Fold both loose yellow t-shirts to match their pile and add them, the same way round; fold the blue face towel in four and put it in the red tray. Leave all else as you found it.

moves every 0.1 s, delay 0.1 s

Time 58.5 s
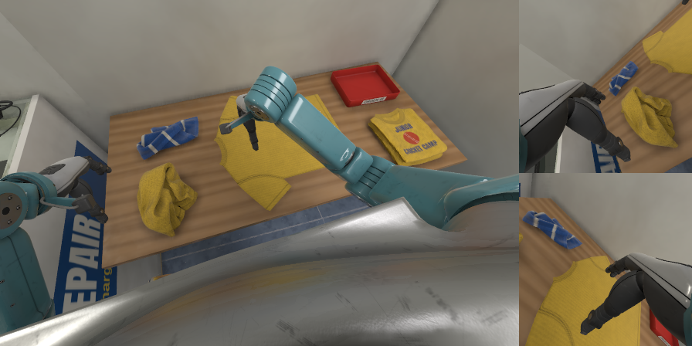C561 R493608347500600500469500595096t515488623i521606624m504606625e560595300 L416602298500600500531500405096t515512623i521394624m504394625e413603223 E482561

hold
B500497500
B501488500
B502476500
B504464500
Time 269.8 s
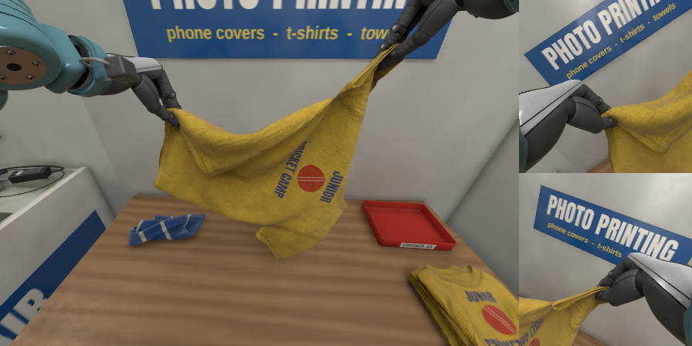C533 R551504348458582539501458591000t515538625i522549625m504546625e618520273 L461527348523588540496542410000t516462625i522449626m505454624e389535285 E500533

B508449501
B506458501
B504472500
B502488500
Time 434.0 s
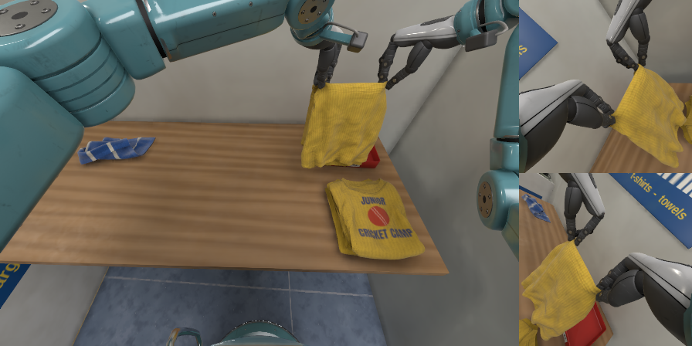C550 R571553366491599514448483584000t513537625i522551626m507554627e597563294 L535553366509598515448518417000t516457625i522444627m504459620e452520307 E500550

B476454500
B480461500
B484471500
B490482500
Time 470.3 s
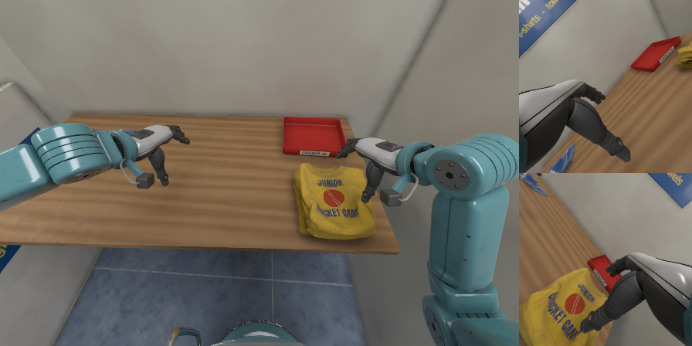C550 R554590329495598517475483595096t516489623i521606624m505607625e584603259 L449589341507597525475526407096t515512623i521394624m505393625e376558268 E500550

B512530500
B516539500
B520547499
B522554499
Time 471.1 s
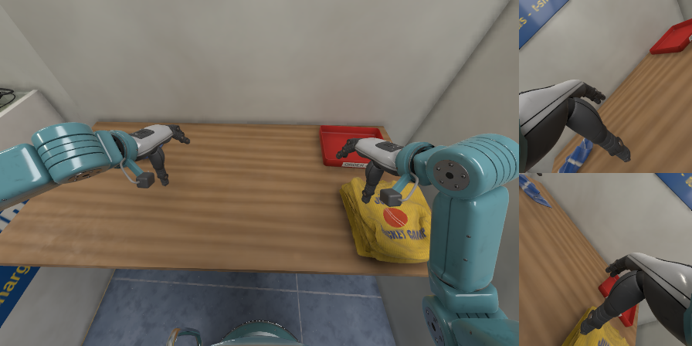C550 R554590328495598517475483595096t515488623i521606624m505607625e587603258 L449590341507597525475526407096t515512623i521394624m505393625e380558267 E500550

B523557500
B521553500
B519547500
B516539499
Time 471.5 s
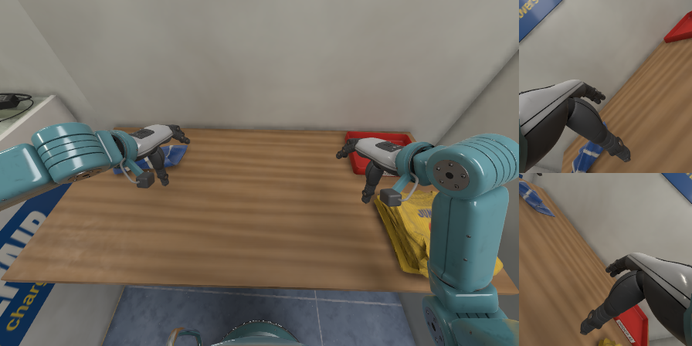C550 R554590328496599517475483595096t515488623i521606624m505607625e584603259 L449590341507597525475526407096t515512623i521394624m505393625e377558268 E500550

B512529499
L502500499500500501500 B508519500
L502499499 B504509500
hold
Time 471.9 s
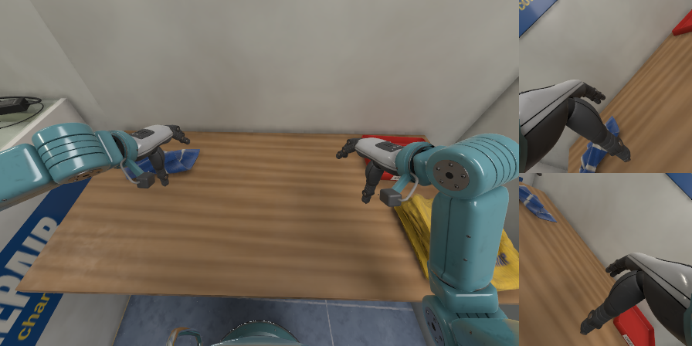C550 R554590328496599517475483595096t515488623i521606624m505607625e584603259 L449590341507597525475526407096t515512623i521394624m505393625e377558268 E500550

hold
hold
hold
hold
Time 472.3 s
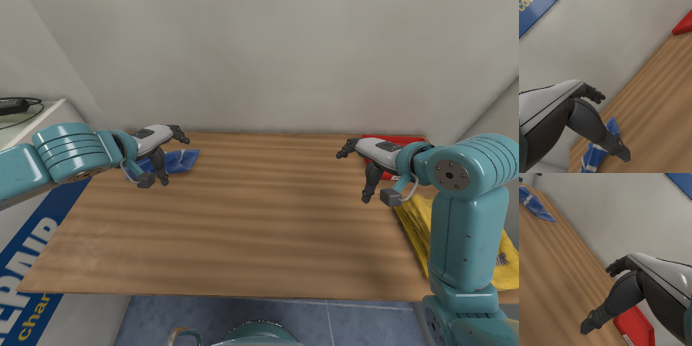C550 R554590329495598517475483595096t515488623i521606624m505607625e584603259 L449590341507597525475526407096t515512623i521394624m505393625e377558268 E500550

hold
L494506509501495500500t500499500i500501500m500502500
L488513518502490500500t500494501i500506501m500507500
L484519524502487500500t500489501i500511501m500512500
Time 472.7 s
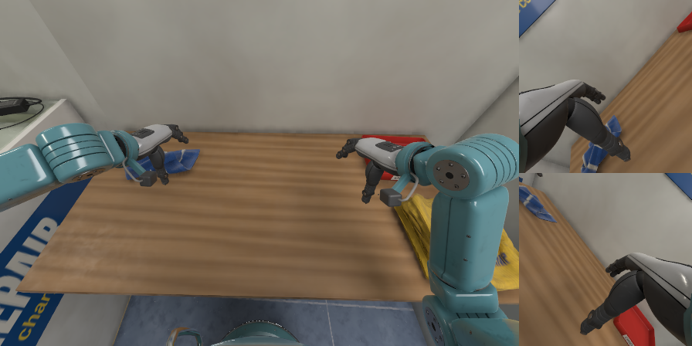C550 R554590329495598517475483595096t515488623i521606624m505607625e584603259 L446592345505596527481527406096t515510624i521397625m505396625e378560269 E500550

L482520528503486500500t500485501i500514501m499512500
L480522530503484501500t500487500i500512500m499512500
L479523532503483501500t500488500i500511500m500512500
L478523533504483500500t500488500i500511500m500512500
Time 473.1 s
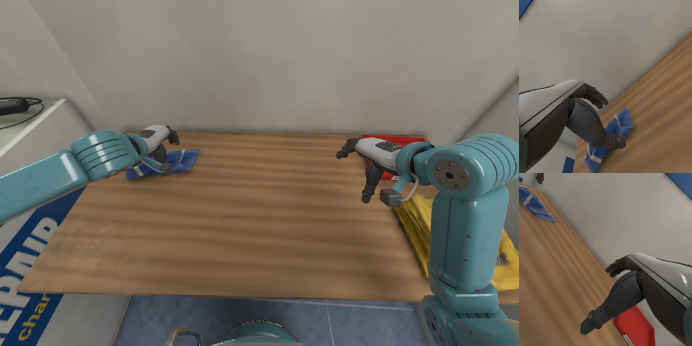C550 R554590328495598517475483595096t515488623i521606624m505607625e584603259 L439600356499595530500530405069t515495624i521412626m504410625e381564271 E500550

L478523533504483500500t500494500i500504500m500511500
L480522531504483501500t500496500i500505500m500505500e519513513
L481521529504484501500t500497500m500503500
L483518526503486501500t500494500i500505500
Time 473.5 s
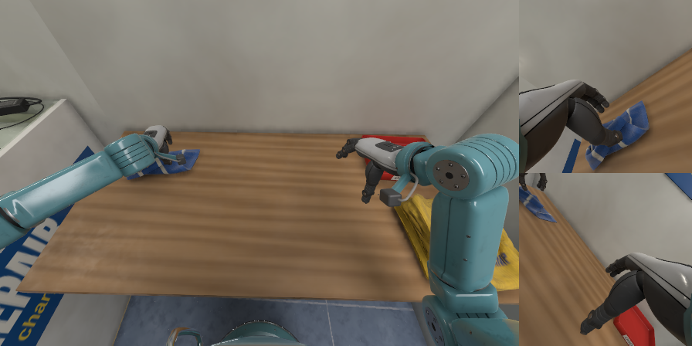C550 R554590329495598517475483595096t515488623i521606624m505607625e584603259 L429611371490593534525536410050t515486624i521421626m504421625e390572277 E500550

L486515522502488500500t500499500i500502500
L492508513502493500500t500496500i500503500m500502500
L497503505t500501500i500499500m500501500
hold
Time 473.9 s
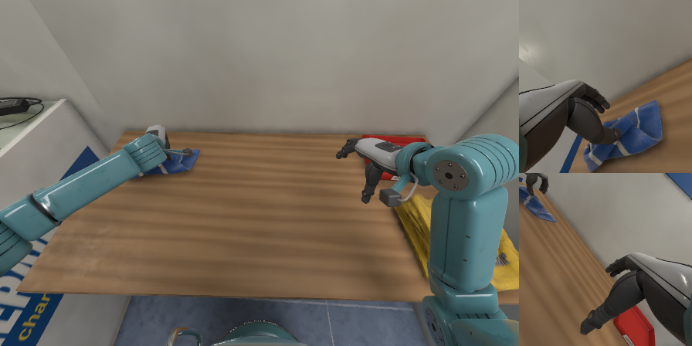C550 R554590329495598517475483595096t515488623i521606624m505607625e584603259 L425615377486593535535537414044t515482624i521424626m504423625e395575280 E500550

hold
hold
hold
L497502506498496499500t500499500i500502500m500501500
L494504514496492498500t500492499i500506499m500503499
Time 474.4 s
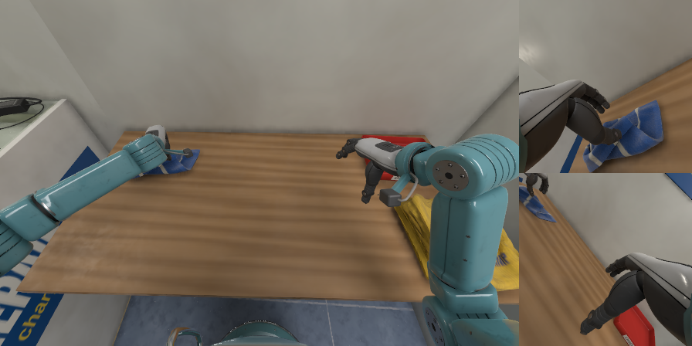C550 R554590329495598517475483595096t515488623i521606624m505607625e584603259 L424615378486593534537536414046t515484624i521422626m504423625e396575281 E500550

L493507519494489497500t500498500i500503500m500502500
L493511519493488496500t500495500i500504500m500502500
L493515517493487496500t501486497i500510498m500505499
L493518514493487496500t500498500i500502500m500501500
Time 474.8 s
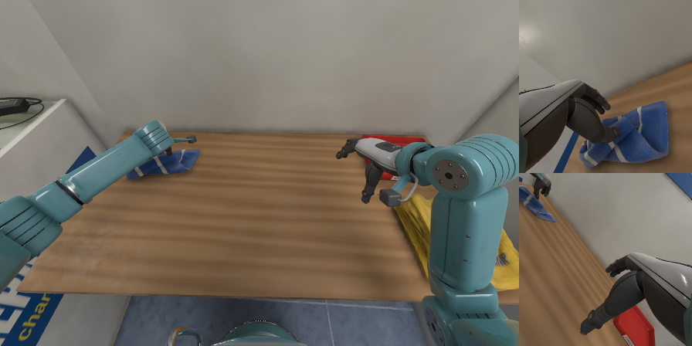C550 R554590329496598517475483595096t515488623i521606624m505607625e584603259 L421620385486597522553526419033t516476624i521430625m504426625e407575289 E500550

L495521511494490496500t500504500i500497500m500501500
L496524508496493497500m500499501
L497526505497496498500t500504501
L497524503498498498500
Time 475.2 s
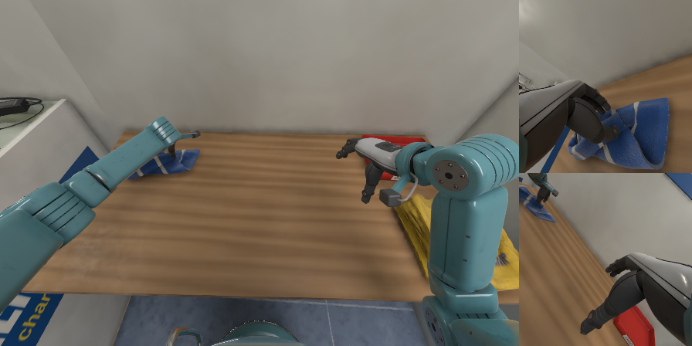C550 R554590329495598517475483595096t515488623i521606624m505607625e584603259 L420630388489599513563517424037t515479624i521427625m504427625e417575294 E500550

L498515501499499499500
hold
hold
L500500500
Lt500496500i500502501m500503500
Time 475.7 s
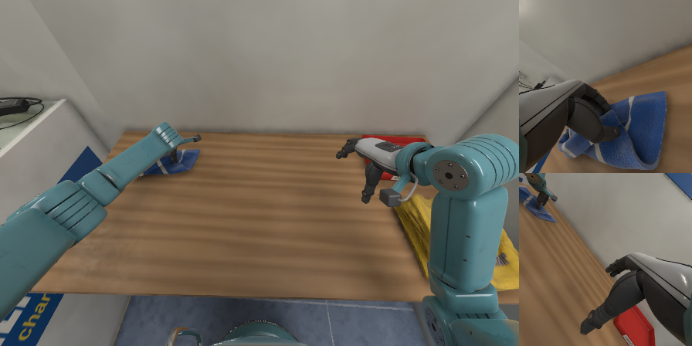C550 R554590329495598517475483595096t515488623i521606624m505607625e584603259 L419634389490599512564516424038t515479625i521427625m504427625e419575295 E500550

Lt500494500i500504501m500505500
L500500501t500494500i500505500m500505500
Lt500495500i500507500m500506500
Lt500495500i500507500m500506500
Lt500495500i500506500m500506500
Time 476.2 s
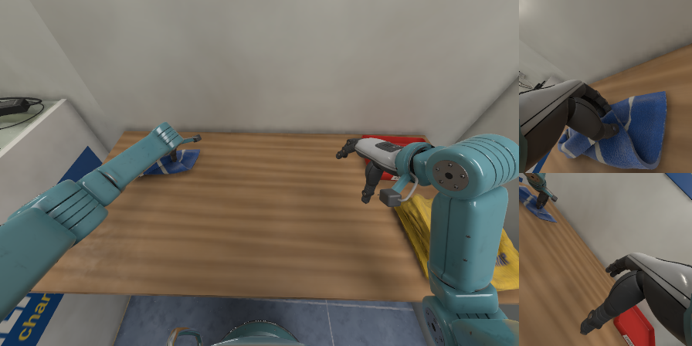C550 R554590329495598517475483595096t515488623i521606624m505607625e584603259 L419634389490599512564516424024t516473625i521433626m504434626e420575295 E500550

Lt500495500i500507500m500506500
Lt500495500i500507500m500506500
Lt499495500i500507500m500506500
Lt499495500i500507500m500506500
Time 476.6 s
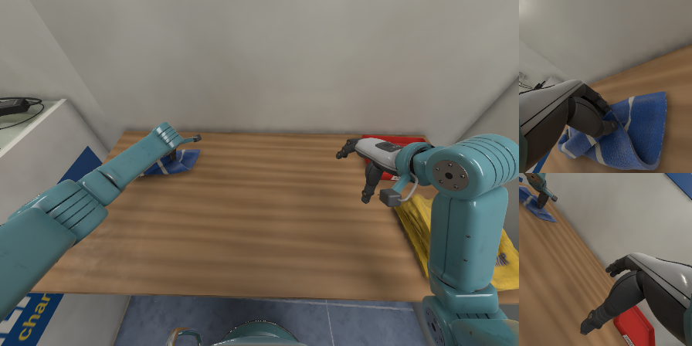C550 R554590329495598517475483595096t515488623i521606624m505607625e584603259 L419634389490599512564516424011t516467625i521442626m504441626e420575295 E500550

Lt500494499i500507499m500506499
Lt500494500i500508499m500506500
Lt500493499i500508498m500506499
Lt500498499i500503499m500506499
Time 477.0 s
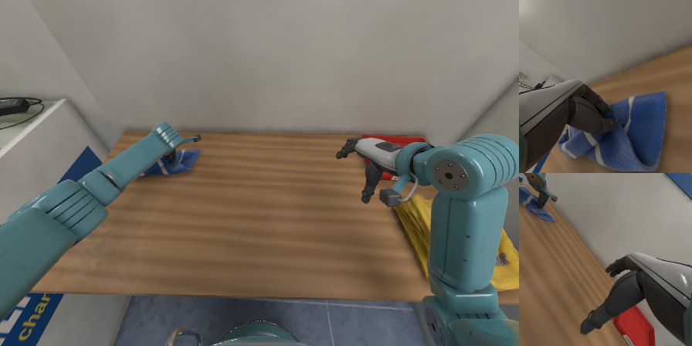C550 R554590329495598517475483595096t515488623i521606624m505607625e584603259 L419634389490599512564516424004t515465625i521446626m504447626e420575295 E500550

Lt501488497i499508497m500504498
Lt503474491i498516494m501508496
Lt505461483i497523489m501511494
Lt505458479i498526487m501512493
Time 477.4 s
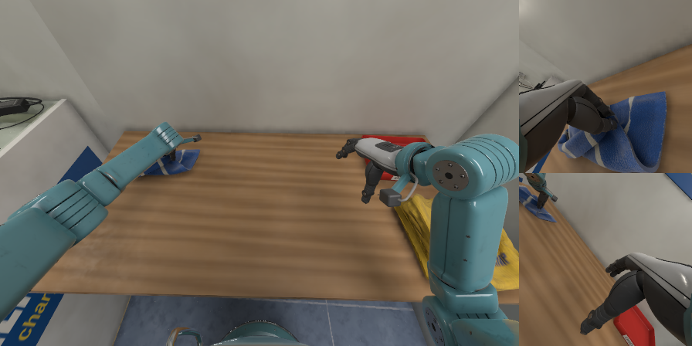C550 R554590329495598517475483595096t515488623i521606624m505607625e584603259 L419634389490599512564516424001t515466626i521449626m504450626e420575295 E500550

hold
L500501500t505459479i497526486
hold
L500501500
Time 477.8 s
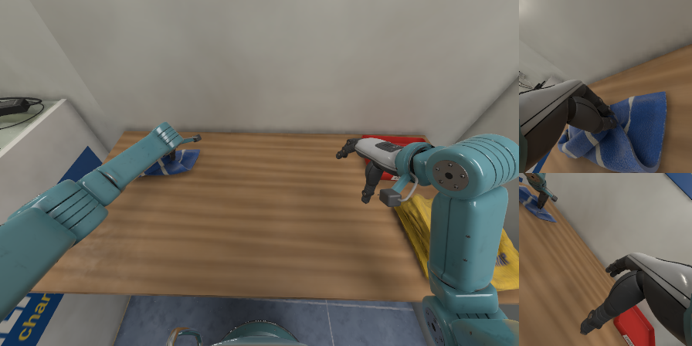C550 R554590329495598517475483595096t515488623i521606624m505607625e584603259 L419634389490599512564516424000t515464625i521448626m506451625e420575295 E500550

L500501500
hold
L500501500
hold
L500501501
L500501501
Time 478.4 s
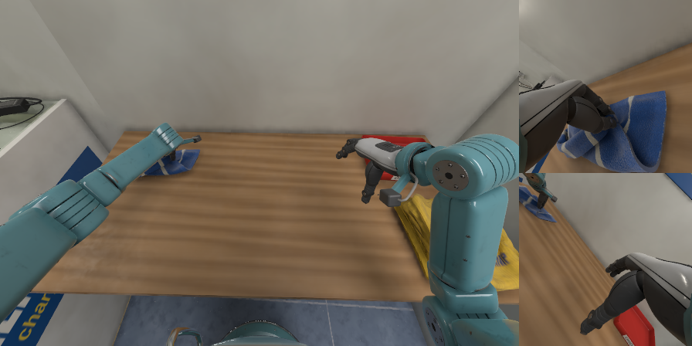C550 R554590329495598517475483595096t515488623i521606624m505607625e584603259 L419635389490599512564516424000t515463625i521448626m506451625e420575295 E500550

L500501500
L499501500
L499501500
hold
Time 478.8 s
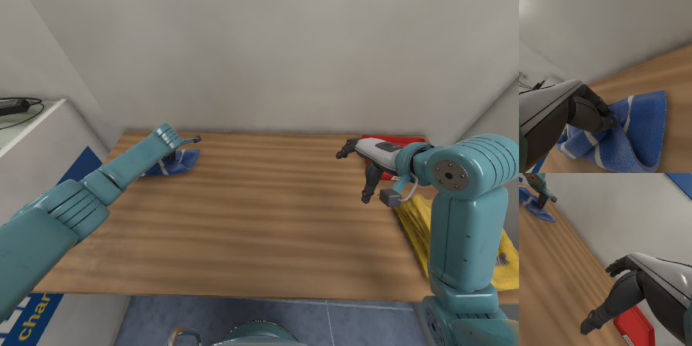C550 R554590329495598517475483595096t515488623i521606624m505607625e584603259 L419635389490599512564516424000t515463625i521448626m506451625e420575295 E500550

hold
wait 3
L501489497501501500500
L503476494501503501500e477498494
L504468490502507502500e469496490
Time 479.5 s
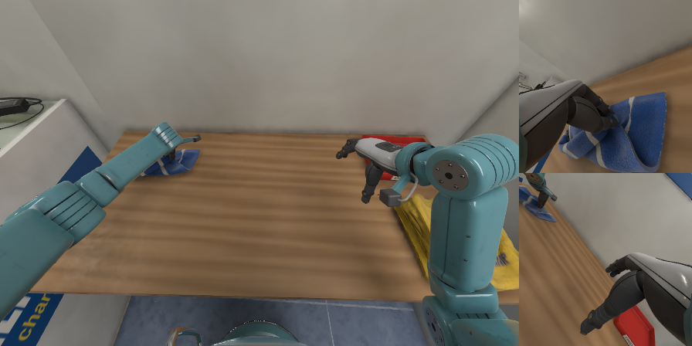C550 R554590329495598517475483595096t515488623i521606624m505607625e584603259 L420630388489599513562517423000t515463625i521448626m506451625e416575294 E500550

L507466487503510502500
L511466484503511502500
L513468481503511502500
L515472481503511502500
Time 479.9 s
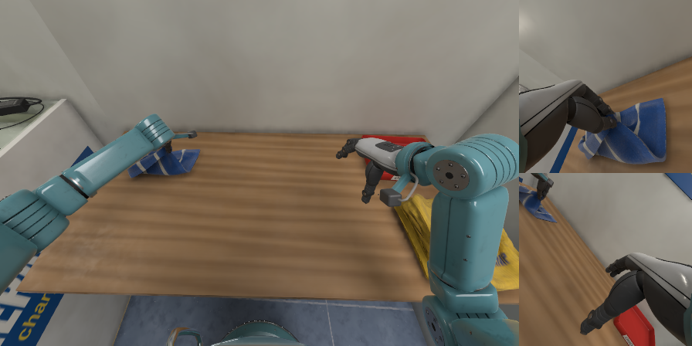C550 R554590329495598517475483595096t515488623i521606624m505607625e584603259 L424616382488597520549523416000t515463625i521448626m506451625e403574288 E500550

L514478483503510502500
L509487490
L503495496
hold
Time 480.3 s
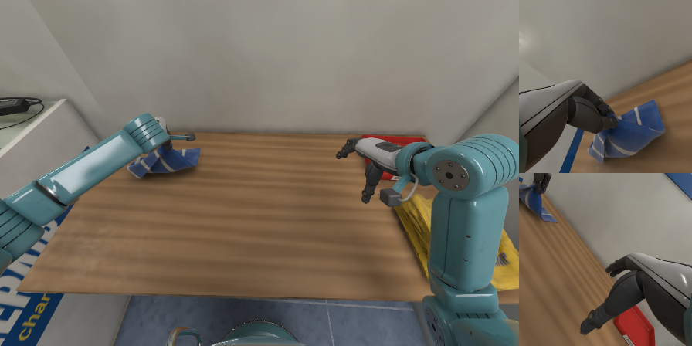C550 R554590329495598517475483595096t515488623i521606624m505607625e584603259 L427610377488596524541526413000t516463625i521448626m506451625e399573285 E500550

hold
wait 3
L501500501
hold
hold
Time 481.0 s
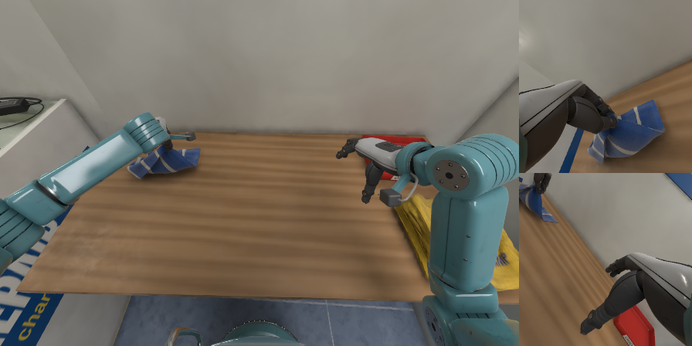C550 R554590329495598517475483595096t515488623i521606624m505607625e584603259 L428610377489597523541526413000t516463625i521448626m506451625e399573285 E500550

hold
L507491496501503500500
L514481492503505501500
L519474490504507501500e493493499
L521473488505507502500e493492500
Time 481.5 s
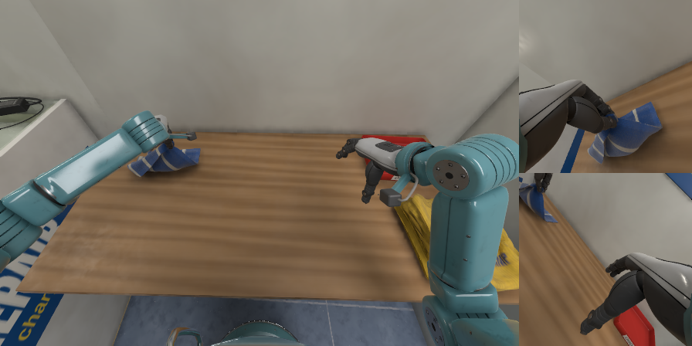C550 R554590329495598517475483595096t515488623i521606624m505607625e584603259 L432605375489596527537529412000t516463625i521448626m506451625e397572285 E500550

L523471486505508502500
L526470485505509502500
L527468484505509502500
L528467483506509501500
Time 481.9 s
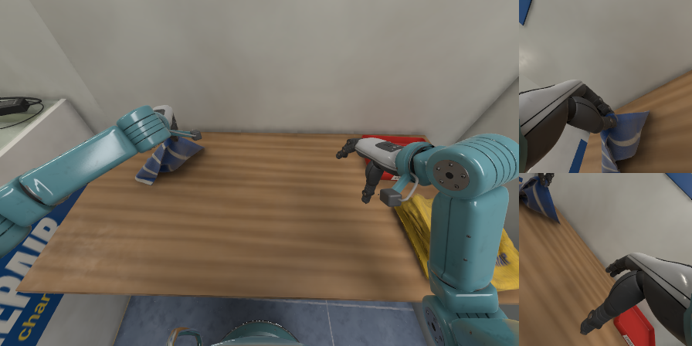C550 R554590328495598517475483595096t515488623i521606624m505607625e584603259 L442592370490593535525537410000t516463625i521447626m506451625e396569285 E500550

L529468482506509501500
L529468481506508501500
L529468480506507501500
L529469480506506501500e509492511
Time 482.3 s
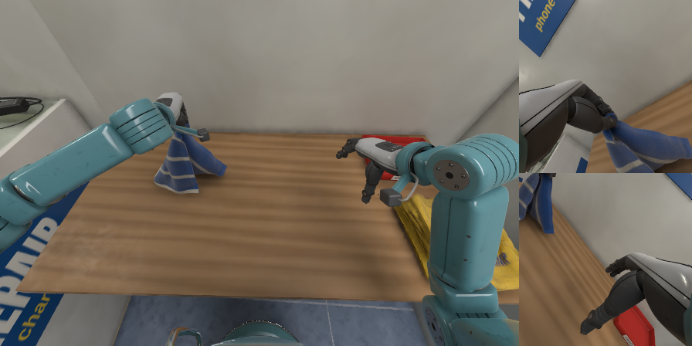C550 R554590329495598517475483595096t515488623i521606624m505607625e584603259 L454578362494589545514545412000t516463625i521447626m506451625e398568288 E500550

L528472480505506501500
L528473480505506501500
L526475481505505500500
L525477482505505500500
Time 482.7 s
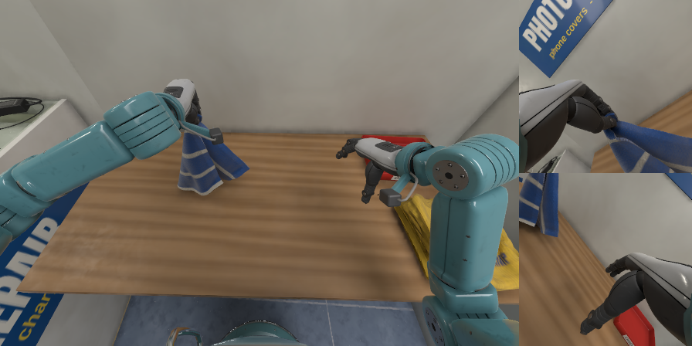C550 R554590329495598517475483595096t515488623i521606624m505607625e584603259 L466566354497585552505552415000t516462625i521447626m506451625e403565293 E500550

L522480483504505501500
L518483485503504501500
L511490492502502500500
hold
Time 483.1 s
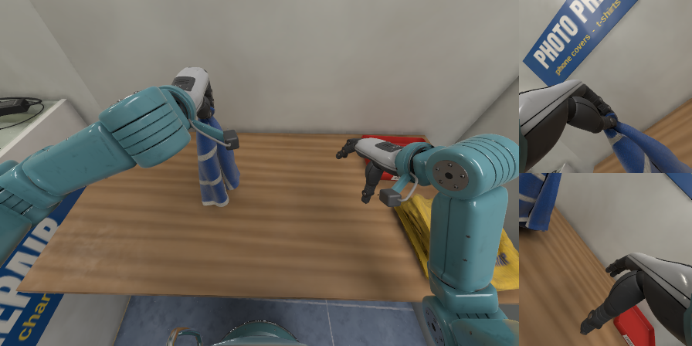C550 R554590329495598517475483595096t515488623i521606624m505607625e584603259 L474558348499582557501557418000t516462625i521447626m506451625e408564296 E500550

L500500500
hold
hold
hold
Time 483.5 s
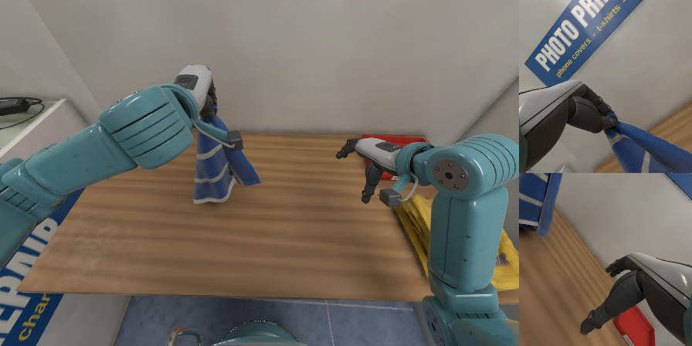C550 R554590329495598517475483595096t515488623i521606624m505607625e584603259 L475557347500582557500557418000t516462625i521447626m506451625e409563297 E500550

hold
hold
hold
hold
